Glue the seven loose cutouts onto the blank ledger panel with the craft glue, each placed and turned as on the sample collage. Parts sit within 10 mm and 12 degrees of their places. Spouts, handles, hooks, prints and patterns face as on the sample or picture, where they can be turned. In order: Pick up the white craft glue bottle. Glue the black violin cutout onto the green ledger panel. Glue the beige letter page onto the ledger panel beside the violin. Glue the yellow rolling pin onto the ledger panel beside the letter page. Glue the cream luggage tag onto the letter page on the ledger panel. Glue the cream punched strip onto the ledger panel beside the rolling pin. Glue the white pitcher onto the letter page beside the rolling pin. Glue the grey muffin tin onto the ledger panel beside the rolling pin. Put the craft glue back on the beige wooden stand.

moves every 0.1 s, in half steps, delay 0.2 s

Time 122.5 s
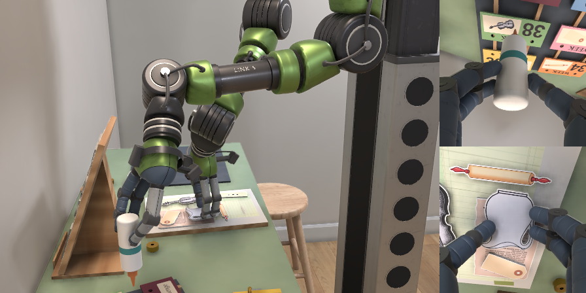C519 R487627504500600500539500408035t500473645i512526647m488525647e528524551 L462594418462590480547500412024t500522645i512481647m488479646e557529469

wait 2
R501498501t500517495
Rt500510497i500493498m500493497
R501494501t500497500i500505500m500506500
R500486503t500487501i500513500m500514500
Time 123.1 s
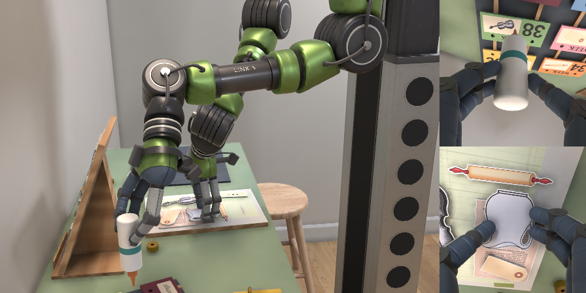C519 R487628504500600500539500408035t500473645i512526647m488525647e528524551 L462594418462590480547500412024t500522645i512481647m488479646e557529469

R500470506t500485501i500515500m500516500
R496452513497502503500t500488500m500512500
R476442543489508512500i500505500m500505500 Lm500512497
R453438577480516522500
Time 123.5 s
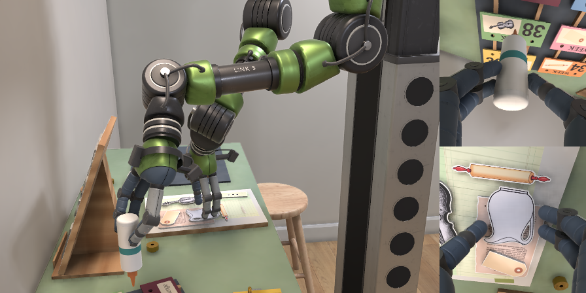C519 R487624504500600500538500408062t500460646i512539647m488539647e530525554 L462594417462590480547500412024t500522645i512481647m488479646e557529469

R434446610476522529500
R420456628474524531500
R413468635481526526500
R410480635489526520500
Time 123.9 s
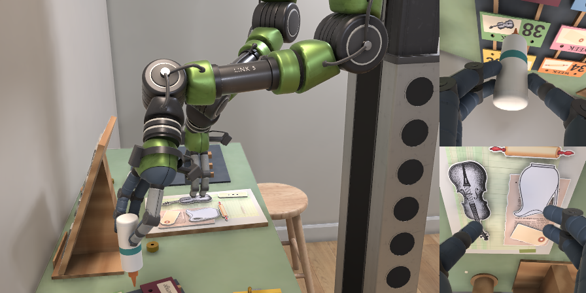C519 R479616515488599490531494405065t500458645i512540647m488540647e536528568 L462594418462590480547500412024t500522645i512480647m488479647e557529469

R409490634499528513500
R408496635504528504500
R405500635510528490500
R405504635513528477500
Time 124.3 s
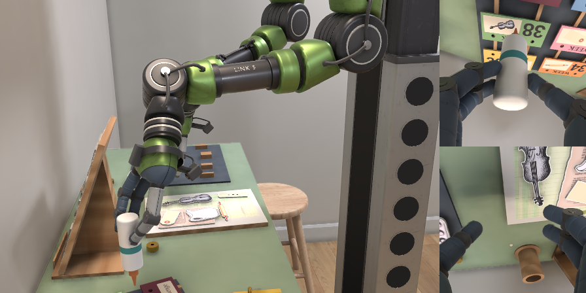C519 R462613539477596487516491402065t500458645i512540647m488540647e543529579 L462593418462590480547500412024t500522645i512480647m488479647e557529468

R406512631516526465500
R413522621515524460500
R437534589511518467500
R464540554
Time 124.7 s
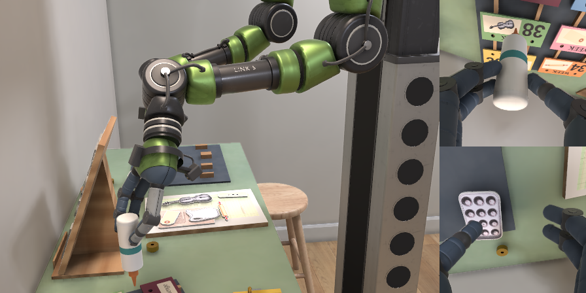C519 R449614558488599495502496400065t500458645i512540647m488540647e534529574 L462593418462590480547500412024t500522645i512480647m488479647e557529468

R488532525
hold
hold
hold
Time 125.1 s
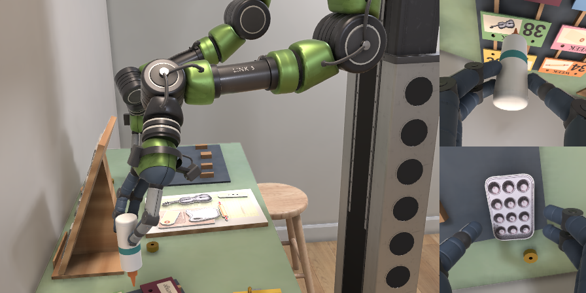C519 R443620567500600499496499400065t500458645i512540647m488540647e518525571 L462594418462590480547500412024t500522645i512480647m488479647e557529469

hold
hold
R500500500
R500502500
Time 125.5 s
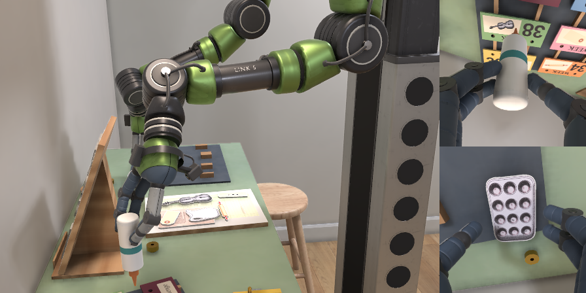C519 R443620567500600500496500400065t500458645i512540647m488540647e517525571 L462593418462590480547500412024t500522645i512480647m488479647e557529469

R500514500
R501528499
R500538500
R500536500
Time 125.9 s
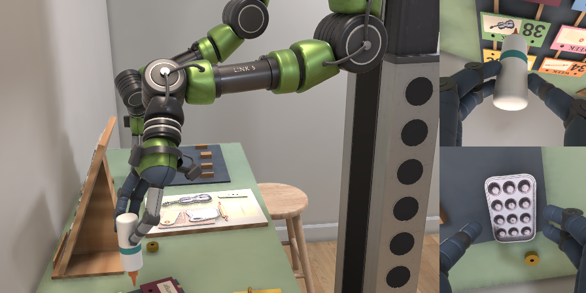C519 R443622567500600500496500400065t500458645i512540647m488540647e515525570 L462593418462590480547500412024t500522645i512480647m488479647e557529469

R501526501
hold
hold
hold
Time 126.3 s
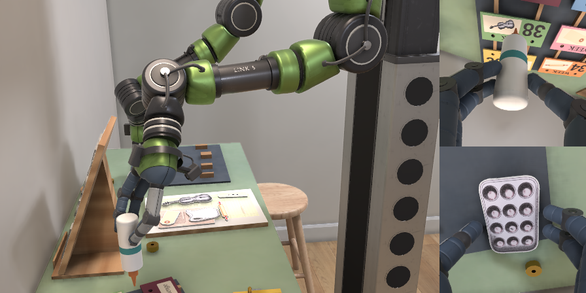C519 R443627567500600500496500400065t500458645i512540647m488540647e511523569 L462594418462590480547500412024t500522645i512480647m488479647e557529469

hold
hold
Rt500505500i500495500m500495500
hold
Rt500505500i500495500m500495500
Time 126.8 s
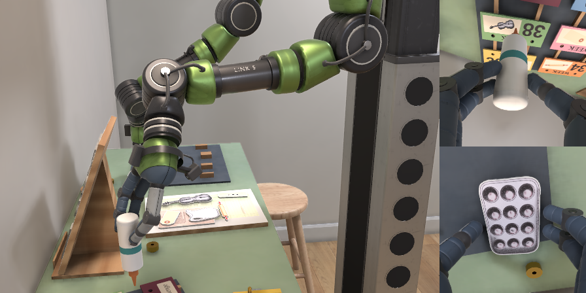C519 R443627567500600500496500400065t500458645i512540647m488540647e511523569 L462593418462590480547500412024t500522645i512480647m488479647e557529469

Rt500505500i500495500m500495500
Rt500505500i500495500m500495500
Rt500505500i500495500m500494500
Rt500502500i500498500m500497500
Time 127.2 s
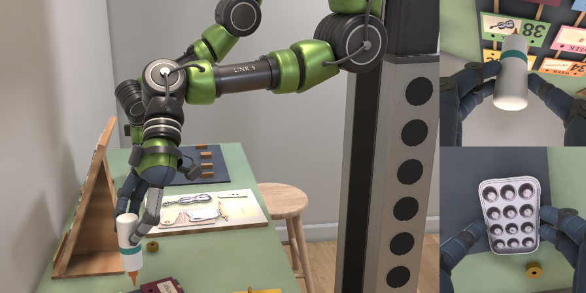C519 R443627567500600500496500400053t500464645i512534647m488535647e511523569 L462594418462590480547500412024t500522645i512480647m488479647e557529469

Rt500505499i500496499m500496499
Ri500497499
Rt500506499i500495499m500495499
hold
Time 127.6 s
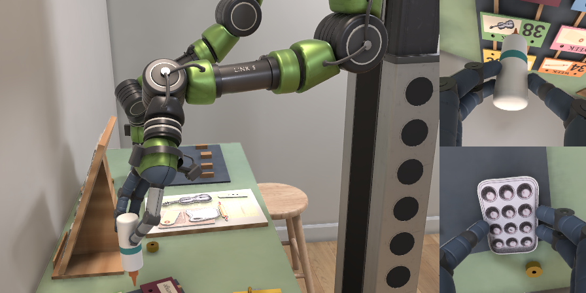C519 R443627567500600500496500400046t500468645i512531647m488531647e511523569 L462594418462590480547500412024t500522645i512480647m488479647e557529469

Rt500505500i500496500m500496500
Rm500496499
Rt500505499i500496499m500496499
Rt500506499m500495499
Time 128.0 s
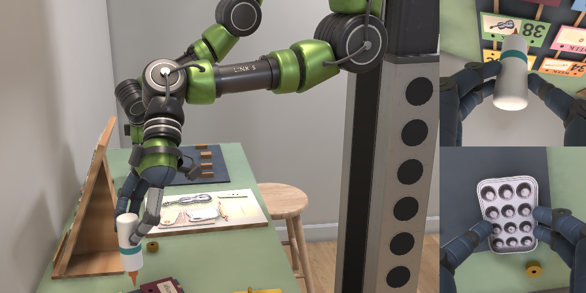C519 R443627567500600500496500400041t500470645i512529646m488529646e511523569 L462593418462590480547500412024t500522645i512480647m488479647e557529469

R503500500t500507498i500495499m500494499
R503492500
R503472500t500509498i500493499m500493499
R507448498500498500500 Lm500513496
R525432482498484509500t500510497i500492498m500491498
R550426464495466517500t500511497i500491498
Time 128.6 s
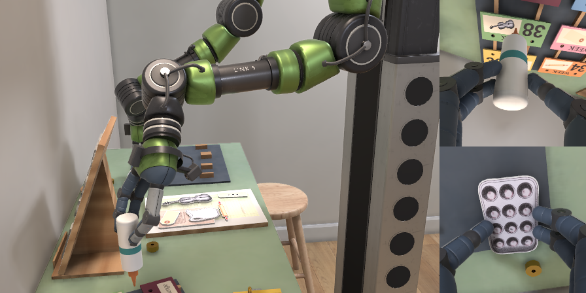C519 R443625567500600500496500400041t500470645i512529646m488529646e514524570 L462594418462590480547500412024t500522645i512480647m488479647e557529469

R580440443495446528500
R603454427496430534500t500513497i500490498m500489498
R618470416498420534500
R622480409500414530500t500514496i500489497m500488497
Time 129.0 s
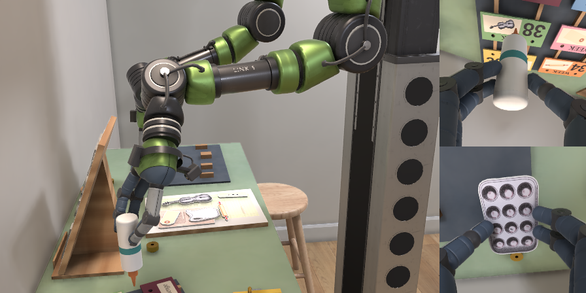C519 R450615560490599497515499401041t500471645i512529646m488529646e538529576 L462594418462590480547500412024t500522645i512480647m488479647e557529469

R624488405501410523500
R625494403503408514500
R626498402506406508500
R626502402510406504500
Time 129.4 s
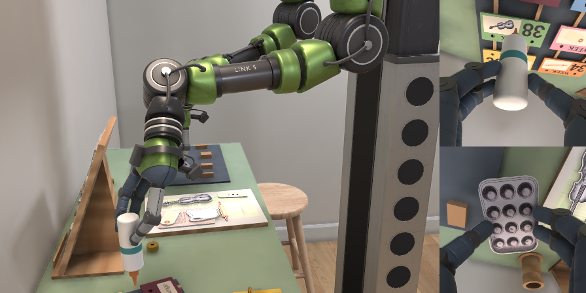C519 R467612547478597491553504415041t500471644i512529646m488529647e553528586 L462593418462590480547500412024t500522645i512480647m488479647e557529468

R625506400513408498500
R625510400518408492500
R621516402524410486500
R615524405528414482500
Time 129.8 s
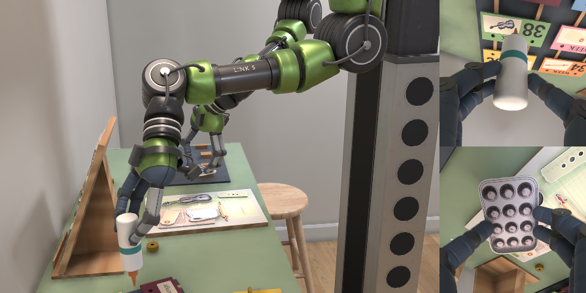C519 R489612529482598486590510458041t500471644i512529646m488529647e553526599 L462593418462590480547500412024t500522645i512480647m488479647e557529468

R599538420526426481500
R580554435522442482500
R551562460514462488500
R529560480507480493500
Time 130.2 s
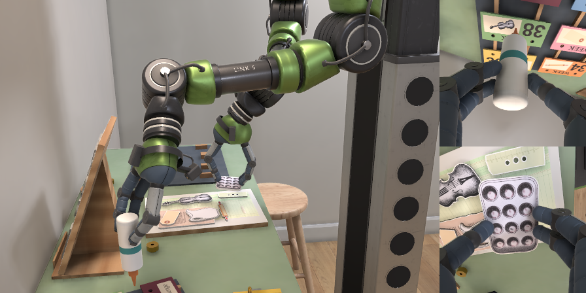C519 R505615516494600494600506498041t500471644i512529646m488529647e547527596 L462593418462590480547500412024t500522645i512480647m488479647e557529468

R514542494
R506524500
hold
R501502501
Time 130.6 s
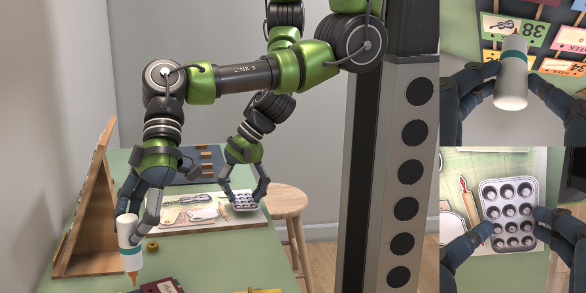C519 R511625512500600501599500515041t500471644i512529646m488529647e545528589 L462594418462590480547500412024t500522645i512480647m488479647e557529468

hold
hold
hold
R501506501
R501514501
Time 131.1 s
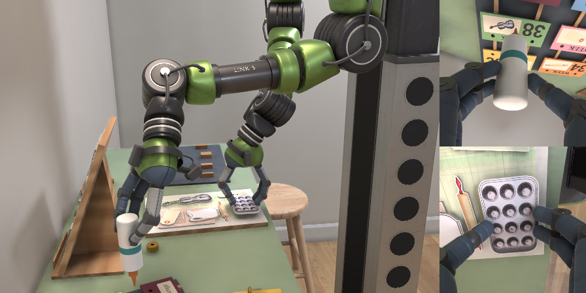C519 R511626511500600500599500515041t500471644i512529646m488529647e545529588 L462594418462590480547500412024t500522645i512480647m488479647e557529468

R501516501
R501514501
hold
R501504501
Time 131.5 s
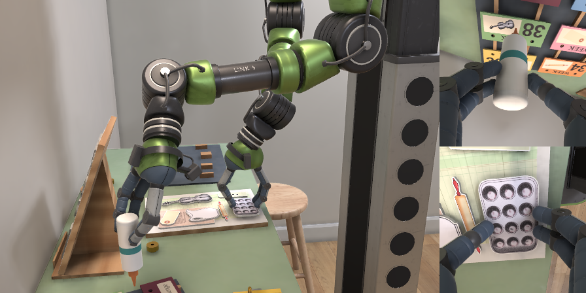C519 R511628511500600500599500515041t500471644i512529646m488529647e544529587 L462594418462590480547500412024t500522645i512480647m488479647e557529468

hold
hold
hold
Rt500510498i500492498m500491498 L504494525500506500500
R503496500t500496501i500506500m500505500 L503488552500512500500t500485495m500514495
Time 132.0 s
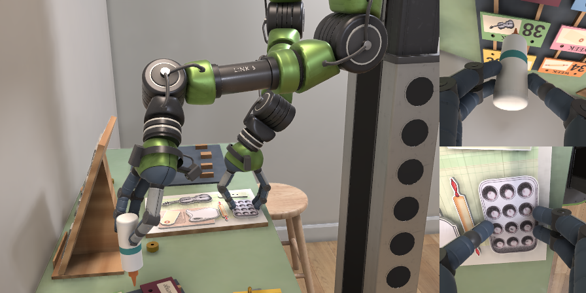C519 R511629512500600500599500515041t500471644i512529646m488529647e544529587 L462594418462590480547500412024t500522645i512480647m488479647e557529468

R503494500t500479502i500521501m500521501 L505482589500522500500
R501488501t500473501i500526500m500526500 L506478617500530500500
R503472503t500477500 L504476634500534500500
R500452506499500501500i500511499 L503478641500536500500
